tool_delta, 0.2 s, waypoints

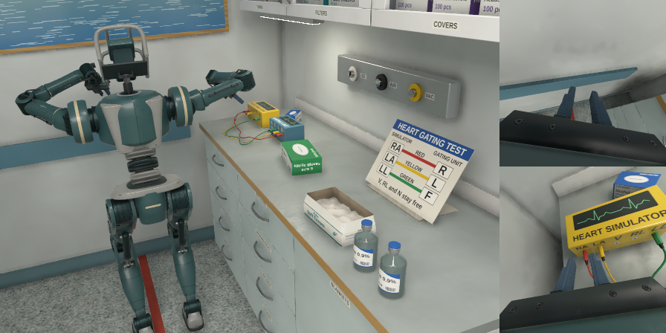R -88 608 2379, 63 71 31, 34 11 -93, 27. L -774 499 2261, 5 68 73, 100 0 -7, 28. Base. Camera 722, -2 39 92, 100 6 0

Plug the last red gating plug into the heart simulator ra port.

R506497456506499498500 L500500500 B500500500
